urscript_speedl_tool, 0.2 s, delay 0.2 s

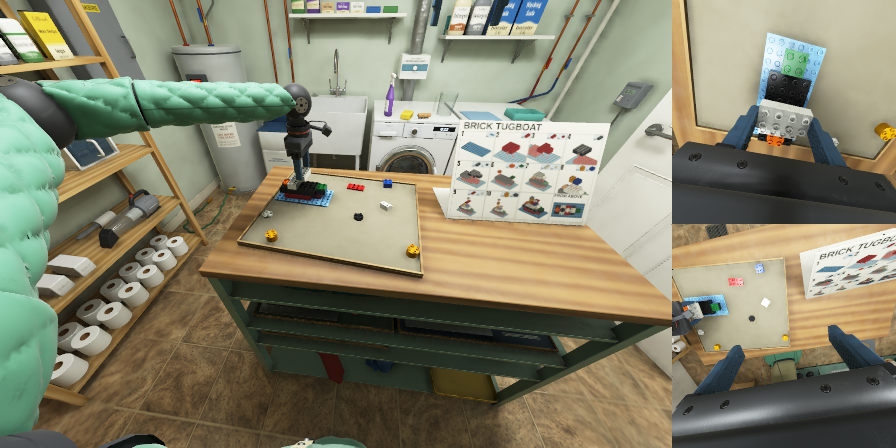R 264 -18 620, 0 100 0, 100 0 -8, 110. L -111 357 682, 0 100 0, -22 0 -98, 62. Camera 469, 0 65 76, 100 0 0

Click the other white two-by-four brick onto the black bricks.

speedl(in_tool([-0.001, 0.001, -0.001, 0.00, 0.00, 0.00]), a=5) # right
rq_move(0) # right
speedl(in_tool([0.000, 0.000, 0.055, 0.00, 0.00, 0.00]), a=5) # left
rq_move(133) # left
